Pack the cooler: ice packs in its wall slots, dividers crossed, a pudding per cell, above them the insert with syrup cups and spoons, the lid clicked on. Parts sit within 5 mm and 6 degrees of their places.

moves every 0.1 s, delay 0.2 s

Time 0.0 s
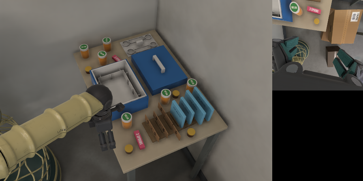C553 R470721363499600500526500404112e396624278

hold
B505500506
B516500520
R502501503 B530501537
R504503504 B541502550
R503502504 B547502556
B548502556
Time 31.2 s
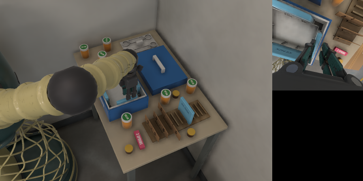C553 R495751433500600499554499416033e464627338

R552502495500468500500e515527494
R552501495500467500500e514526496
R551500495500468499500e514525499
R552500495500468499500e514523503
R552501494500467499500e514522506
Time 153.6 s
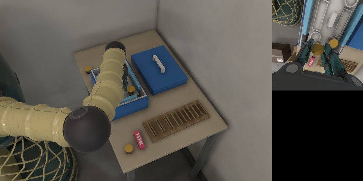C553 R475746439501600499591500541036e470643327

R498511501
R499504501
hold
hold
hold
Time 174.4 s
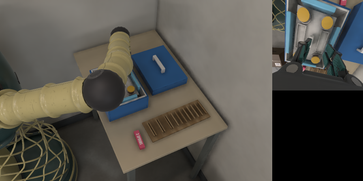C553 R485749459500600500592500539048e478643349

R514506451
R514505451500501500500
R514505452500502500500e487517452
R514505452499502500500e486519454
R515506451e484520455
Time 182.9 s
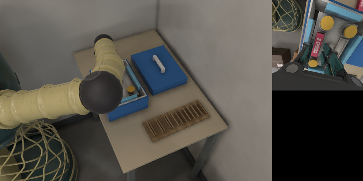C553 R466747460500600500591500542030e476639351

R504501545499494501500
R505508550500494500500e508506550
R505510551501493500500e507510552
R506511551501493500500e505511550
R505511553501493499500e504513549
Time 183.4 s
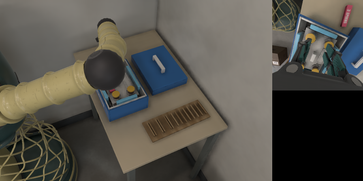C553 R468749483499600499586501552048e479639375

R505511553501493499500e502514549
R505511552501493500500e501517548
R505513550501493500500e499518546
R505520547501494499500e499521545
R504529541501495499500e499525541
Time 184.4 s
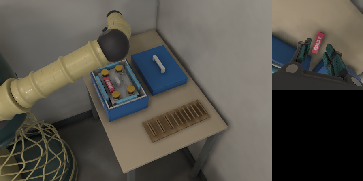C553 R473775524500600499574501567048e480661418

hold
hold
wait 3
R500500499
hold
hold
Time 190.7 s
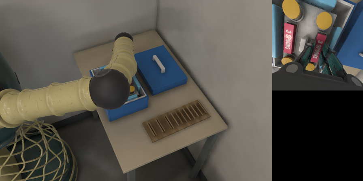C553 R487760467500600500591500542023e482648360

hold
hold
R500501500500500501510
R500501500500500501507
hold
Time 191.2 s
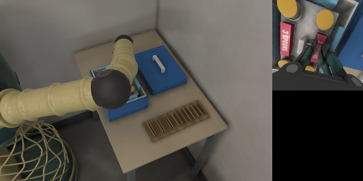C553 R487762467500600500591501542023e482649360

hold
R499497500
R499489500
R500480501
R502473502e495490495
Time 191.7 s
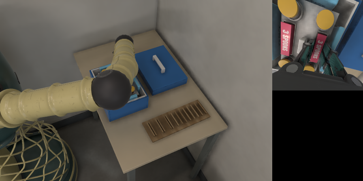C553 R487760467499600500591501541030e482648360

R505473505500500500540e496492497
R513485512500500500540e499497507
R522498519499500500540e504504519
R531506526499500500540e507510527
R537510531500500499540e508513532
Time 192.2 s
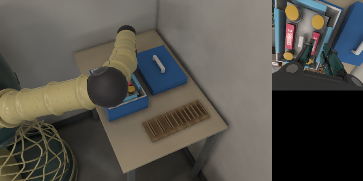C553 R493750472499600499591501542030e481646362

R539511533501501499540e509517535
R540510534501501499540e508517536
R540511533500500499540e506518537
R540511533500500499518e505520538
R539510532e504521537
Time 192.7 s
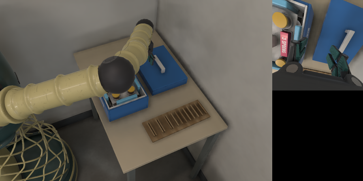C553 R515756489499600499591501541084e486655382

R536509530e502520535
R527508523
R518505515
R509501507
hold
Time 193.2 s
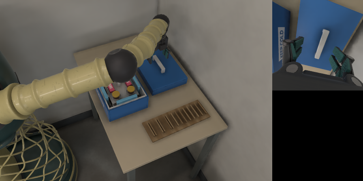C553 R532761503499600499591502541090e487665399

hold
hold
R501509500501500499500
R502518500
R501523500
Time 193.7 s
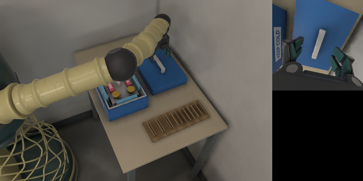C553 R532762504500600500591500541090e487665399

R500523500e504515500
R499521500e504515501
R500517500e502510502
R500510500e501505502
Re500500501
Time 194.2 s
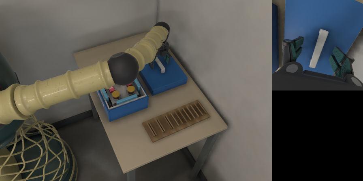C553 R533774503500600500591500541090e489672401

hold
R499499500500500500460
R500500501500500500460
R500500501500500500460
R499499500500500500460
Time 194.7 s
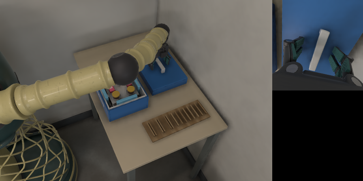C553 R533775504500600500591500541070e488672401

R499499500500500500460
R500500500500500500460
R500500500500500500460
R500500500500500500468
hold
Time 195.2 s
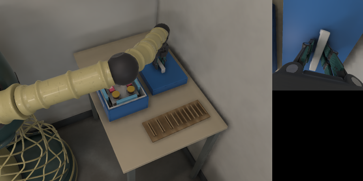C553 R533775504500600500591500541019e488672401

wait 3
R500491500
R499480500
R499465500
R499453500e496480492
R499448500
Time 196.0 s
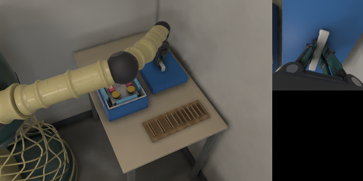C553 R533768503500600500591500541019e488668400

R496450497
R487455491
R477461483e495475473
R468474476e496479466
R463486472e495480462
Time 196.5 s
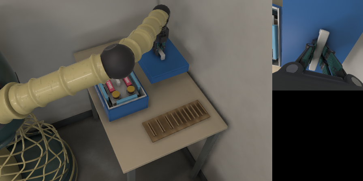C553 R527743499501600500591499541019e484654391

R461492471e495483464
R459492471e494484465
R459493470e493486466
R459493469e493488466
R460493470
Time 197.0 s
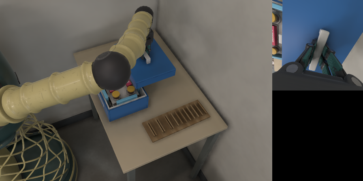C553 R506737484501600501591499541019e481644371

R460493471
R460494471e491491469
R461495472e492495470
R467504475
R474513481
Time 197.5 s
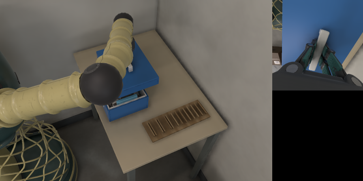C553 R484734468501600501591499541019e476638353

R484517490
R494515496
R498509499500500501500
hold
hold
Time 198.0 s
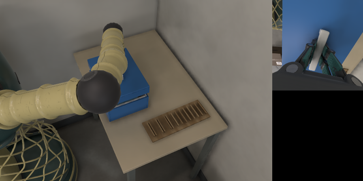C553 R476742462500600500591500541019e476639350

hold
R500505500
R500511500500500499500e504506503
R499511500
R499508500
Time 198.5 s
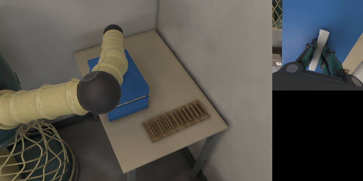C553 R476745462500600500591500541019e476640351

R499507500
R500505501
R500503501
R500502500
hold
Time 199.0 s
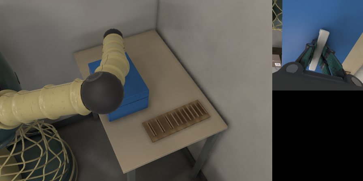C553 R476749462500600500591500541019e478642352

hold
R500504500
R500508500
R500511500
R500514500
R500514500
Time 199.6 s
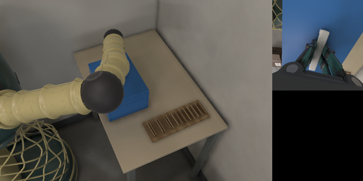C553 R476749462500600500591500541019e478642353

R500513500
R500508500
R500502500e501503498
R500497500e500502498
R500494500e499499498
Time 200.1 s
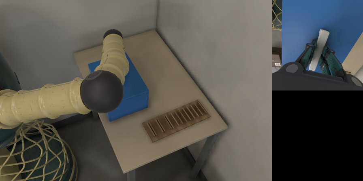C553 R476750462501600500591499541019e478642352

hold
R500493501
hold
hold
R500496500
R500499500500500500515
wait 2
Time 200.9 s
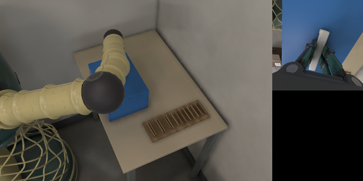C553 R476749462501600500591499541019e478642352

hold
R499499501
R499492501
R500482500500500500540
R500470500500500500540e493491491
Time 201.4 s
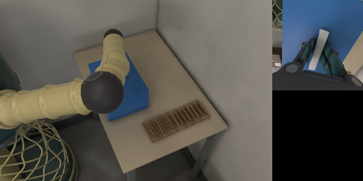C553 R476748462500600500591499541034e477641352

R499460500500500500540e491488489
R499457500500500500540e490486490
R499458501500500500540e490486492
R500469501499500500540e492489495
R500480501499500500540e495494498
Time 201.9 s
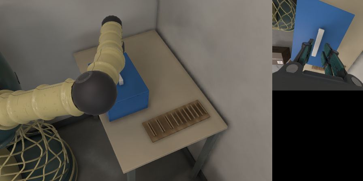C553 R476727462501600501591499541034e472634347

R500491500500500500540e498498499
R500497500500500500540
hold
hold
hold
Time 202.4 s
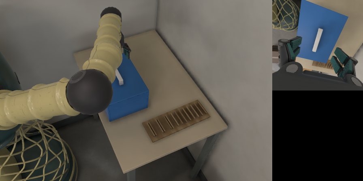C553 R476722462501600500591499541112e471633346

hold
hold
hold
hold
hold
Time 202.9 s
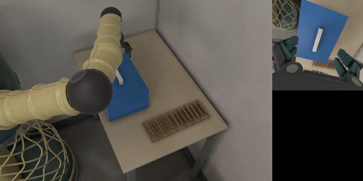C553 R476722462501600500591499541112e471633346

hold
hold
hold
hold
hold
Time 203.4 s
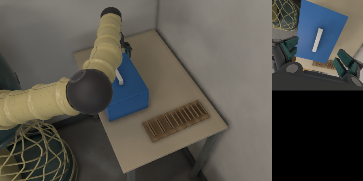C553 R476722462501600500591499541112e471633346

done
